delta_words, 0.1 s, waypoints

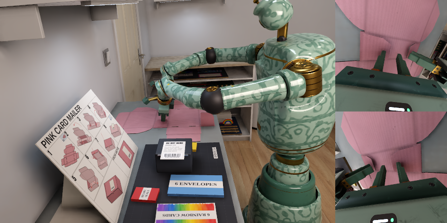R -52 513 1306, -17 86 -48, 6 49 87, 30. L -57 512 1212, -11 86 51, 7 -50 86, 30. Base. Camera 546, -3 37 93, 100 7 0

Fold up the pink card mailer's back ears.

R right 10 up 40 away 20 tipaway 8 tipright 2 close 3 L right 10 up 40 near 20 tipnear 7 close 3 B500500500
